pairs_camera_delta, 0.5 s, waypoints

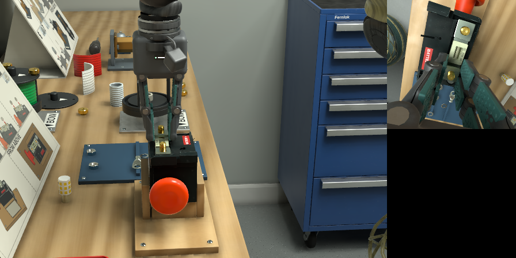R -52 -7 1025, 0 93 37, -100 3 -7, 22. Camera 525, 0 -93 -38

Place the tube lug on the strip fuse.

position x=+0 y=-2 z=-1 grip=+15
